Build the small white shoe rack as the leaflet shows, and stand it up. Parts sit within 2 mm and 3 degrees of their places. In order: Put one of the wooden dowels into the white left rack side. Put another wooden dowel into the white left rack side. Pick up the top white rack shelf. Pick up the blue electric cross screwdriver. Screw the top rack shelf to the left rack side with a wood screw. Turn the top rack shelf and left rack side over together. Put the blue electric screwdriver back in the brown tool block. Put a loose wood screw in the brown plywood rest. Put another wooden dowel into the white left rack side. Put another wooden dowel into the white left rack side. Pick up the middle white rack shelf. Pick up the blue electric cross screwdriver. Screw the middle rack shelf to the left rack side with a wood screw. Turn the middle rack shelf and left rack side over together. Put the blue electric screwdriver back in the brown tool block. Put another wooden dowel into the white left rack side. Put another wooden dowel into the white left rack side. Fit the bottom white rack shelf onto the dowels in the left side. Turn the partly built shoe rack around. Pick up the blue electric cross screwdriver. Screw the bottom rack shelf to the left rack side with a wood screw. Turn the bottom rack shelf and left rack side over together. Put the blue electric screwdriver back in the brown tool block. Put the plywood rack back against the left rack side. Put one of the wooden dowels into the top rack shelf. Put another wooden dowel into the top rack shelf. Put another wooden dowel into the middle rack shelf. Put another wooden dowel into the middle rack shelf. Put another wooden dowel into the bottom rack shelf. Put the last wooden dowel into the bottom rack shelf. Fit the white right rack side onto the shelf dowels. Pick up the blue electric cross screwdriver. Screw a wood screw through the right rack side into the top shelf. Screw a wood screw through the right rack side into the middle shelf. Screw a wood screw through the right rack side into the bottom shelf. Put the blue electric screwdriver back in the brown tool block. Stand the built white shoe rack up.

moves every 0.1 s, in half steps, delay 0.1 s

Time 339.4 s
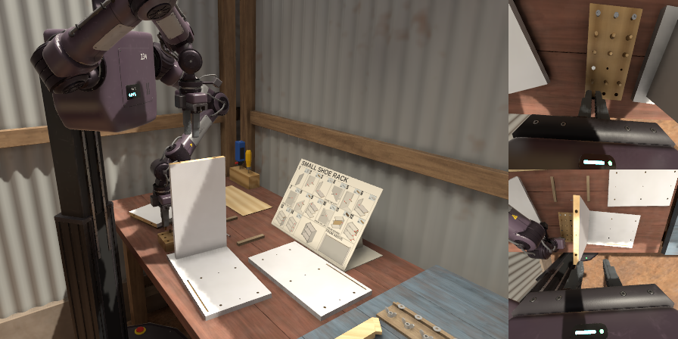C518 R453569530498600502568503426036e442477457 L420662575500600500553500415006e459555638

R535500435500470500500e471494453 L605464546
R535498433500470498500 L608462548
R533498433500470498500 L607462546
R533498431500470500500 L609462543
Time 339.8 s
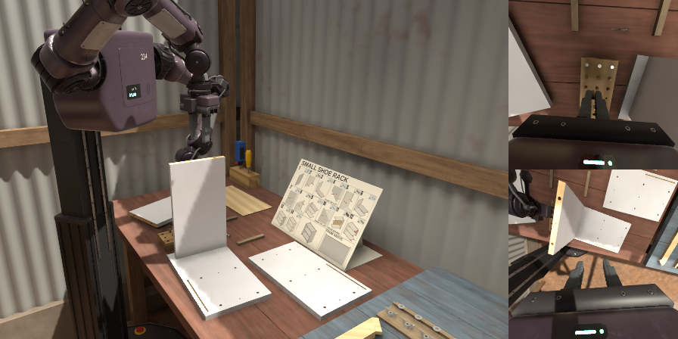C518 R461569518498600502581503442036e437476449 L440655584500600500553500415006e458543647

R533498431500470500500 L609462543
R535500433500470498500 L609462545e494454517
R533500433500468498500 L609462545
R533502433500468498500 L609462545
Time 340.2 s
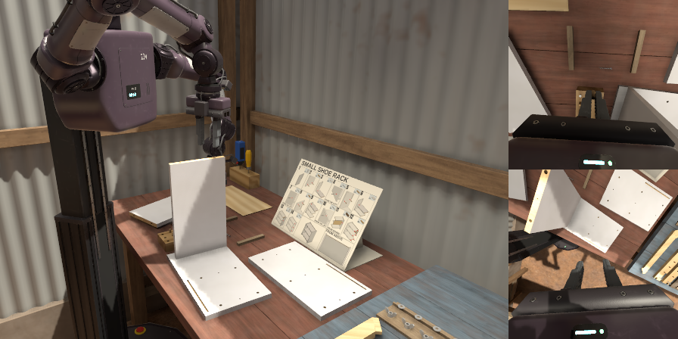C518 R470569501498600501594503465036e431477440 L468646595500600500553500415006e454529654

R533504433500470498500e482498484 L609460545
R533508433500470498500e486498490 L609460545
R530518441500470500500 L609460543
R524528452500472500500 L609460543
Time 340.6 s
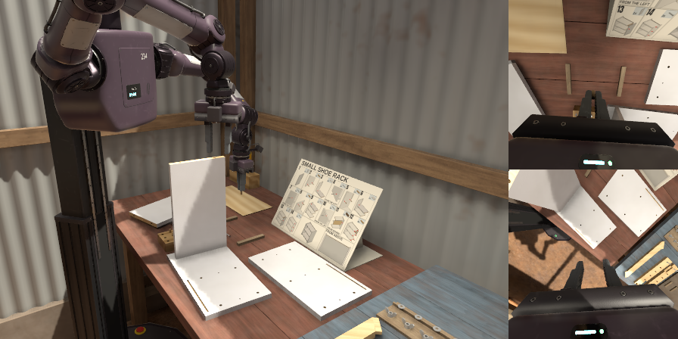C518 R478571487498600501599502488036e427477437 L492637605500600500553500415006e455526654

R512522472500482498500 L609462545
R501508490 L601464541
L560474524
L517490508
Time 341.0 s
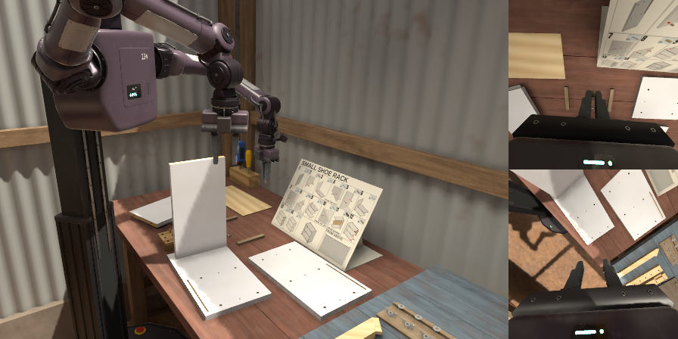C518 R481575482498600501600502499036e427478436 L516630614500600500553500415006e461525650

R494498499500500500500
hold
L496498499
hold
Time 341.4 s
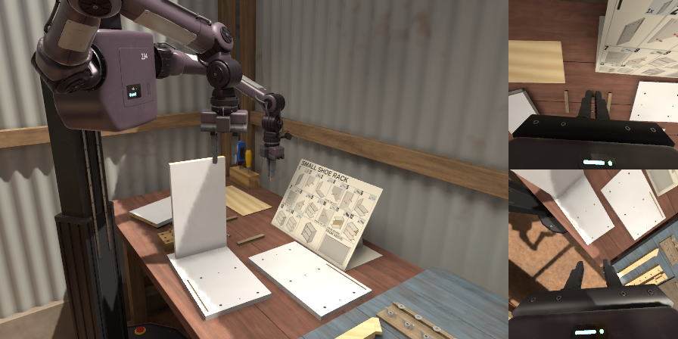C518 R480574482498600501600502499036e428478436 L516629615500600500553500415006e461525650

R498504498 L498504498
R498516498e503516504 L498516498e507514495
R496530499e503532504 L498528498e505530495
R496534499e503540504 L498532498e504538497
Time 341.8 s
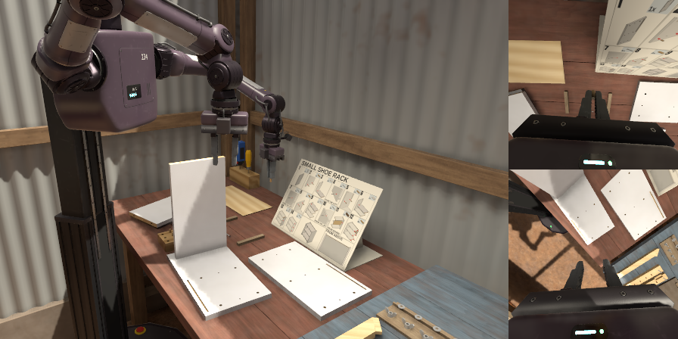C518 R481576482498600501600502499036e428479436 L516631615500600500553500415006e461526650

R498526498e503530504 L496526499e504530497
R498512498e505514503 L498512498e504516497
hold
hold
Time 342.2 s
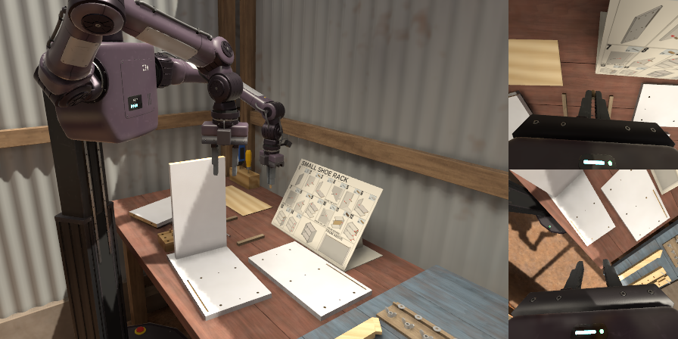C518 R481582482498600501600502499036e427485436 L516637615500600500553500415006e461532650

L496498499
hold
L497498494500502500500
L491498477500514500500
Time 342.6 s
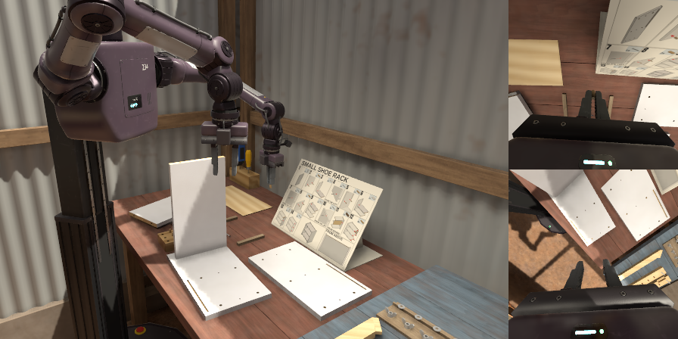C518 R480582482498600501600502499036e427485436 L516637615500600500553500415006e461532650

L482498456500526500500
L475498437500540500500
L469498422500550500500
L465498408500556500500
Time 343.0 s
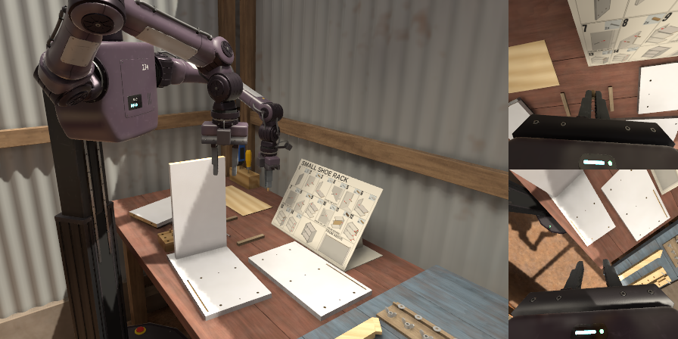C518 R480582482498600501600502499036e427485436 L512637602500600500526500404006e464533647

L462498402500560500500
L462498400500564500500e542502454
L462498400500564500500
L464496400500562500500
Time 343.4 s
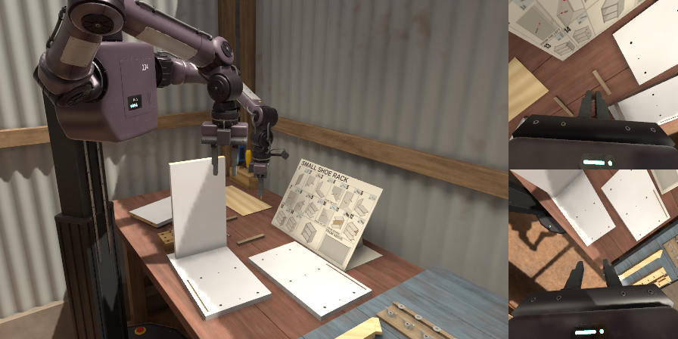C518 R480582482498600501600502499036e427485436 L505637583500600500485500401006e470533641

L462498398498562500500
L462498398498564500500
L462498400500564500500
L462498400500564500500
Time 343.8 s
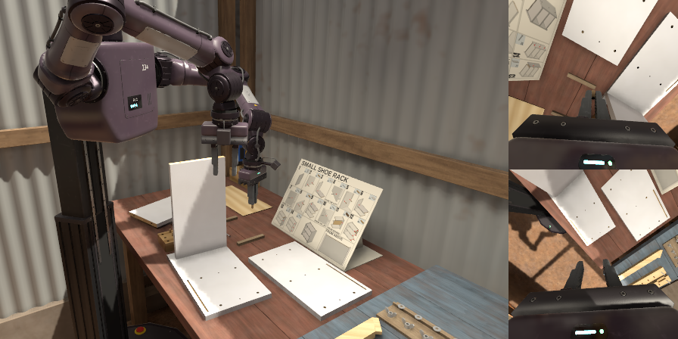C518 R480582482498600501600502499036e427485436 L496637558500600500436500423006e481536623

L464500400500562500500e532502411
L464502400498562498500e527500401
L465508404498564498500
L466528414500562500500
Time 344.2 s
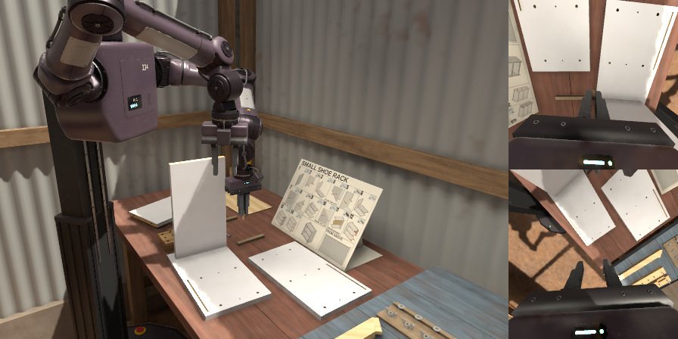C518 R480582481498600501600502499036e427485436 L489638536500600499407500463006e487536603

L470550429500558500500
L479564452498554500500
L489568477498548500500
L495564493498540498500
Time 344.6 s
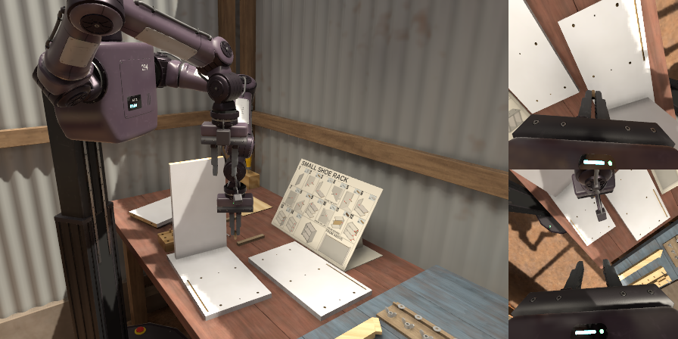C518 R480582481498600501600502499036e427485436 L484649525500600500400500499006e487541590

L498556498500534498500
L500544502500528498500
L498534500498520500500
L498528502500512500500
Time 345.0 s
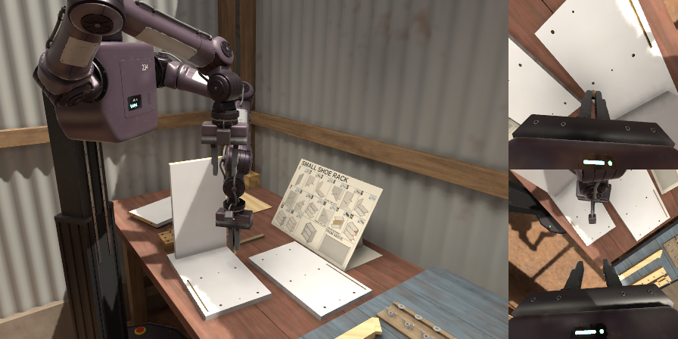C518 R480582481498600501600502499036e427485436 L484662524500600499403500525006e484546584

L498526502500506500500
L498524502
L498520502
L498512502
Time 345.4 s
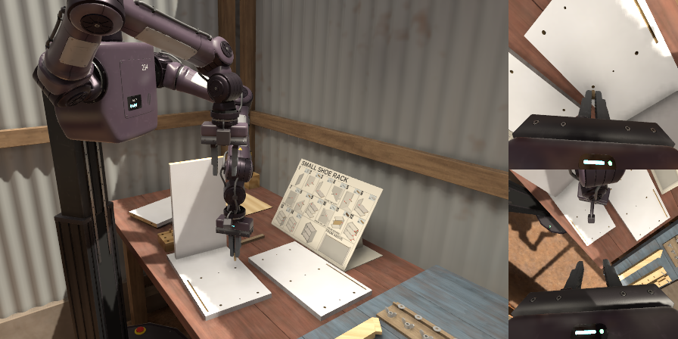C518 R480582481498600501600502499036e427485436 L484667524500600499404500527006e483549582

hold
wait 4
L498498502
L499498504
hold
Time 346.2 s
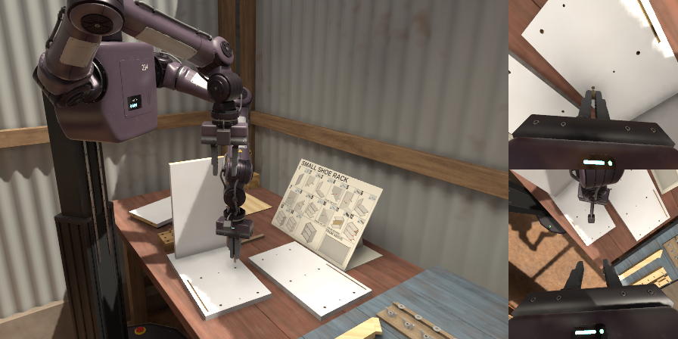C518 R480582481498600501600502499036e427485436 L484668524500600499404500527006e483550582

hold
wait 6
L498508500
L500520500
L498522502
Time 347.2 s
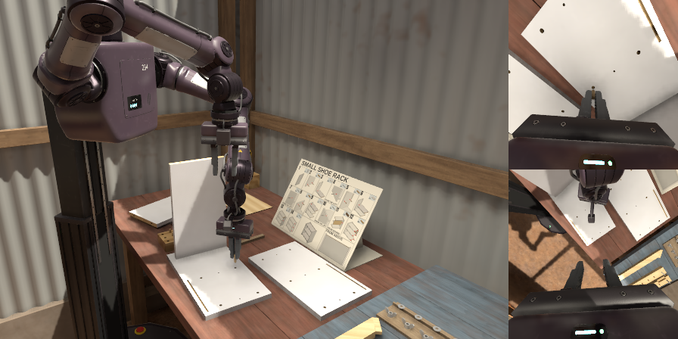C518 R480582481498600501600502499036e427485436 L484669524500600499404500527006e482551581

L498518502
L498516502
L500514502
L498508500
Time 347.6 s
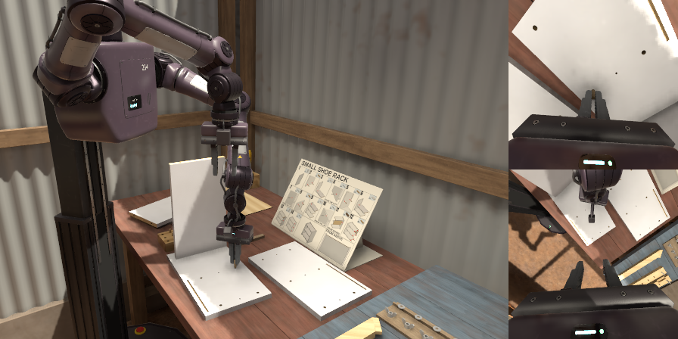C518 R480582481498600501600502499036e427485436 L484674525500600499404500527006e481554580

hold
hold
hold
L498510500
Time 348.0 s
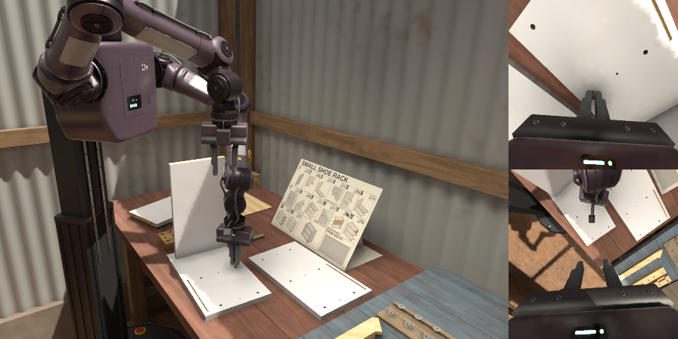C518 R480582481498600501600502499036e427485436 L484674525500600500404500527006e481554580

L498516500
L498520500
L498522500
L498520500
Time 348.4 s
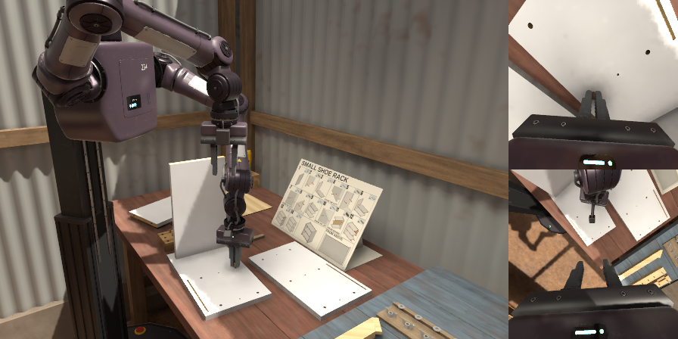C518 R480582482498600501600502499036e428485436 L484676525500600500404500527006e480555579

hold
hold
hold
L498506502
L498500500500500500514
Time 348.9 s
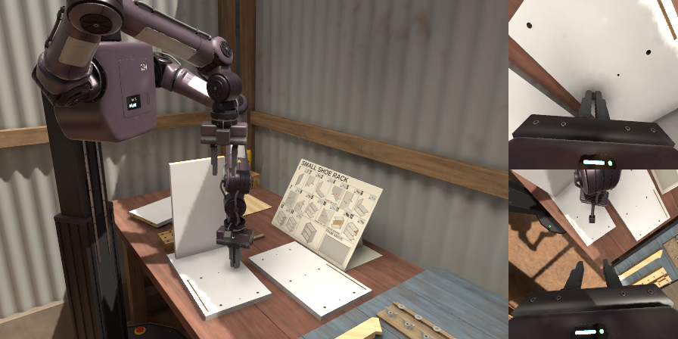C518 R480582482498600501600502499036e428486436 L484676524500600500404500527006e480555579

L498498500
hold
hold
hold
